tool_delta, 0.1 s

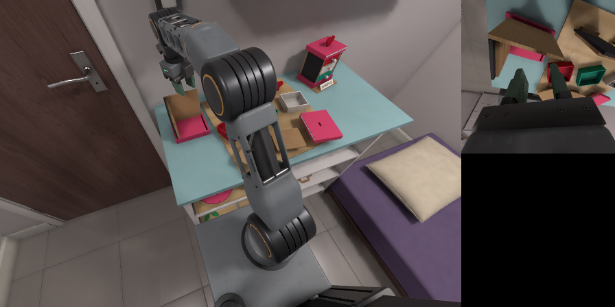R -155 420 553, 5 100 1, 62 -3 78, 40. Base. Camera 1415, 0 83 55, 100 0 0

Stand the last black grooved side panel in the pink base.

R493536502498497469500 B500500500
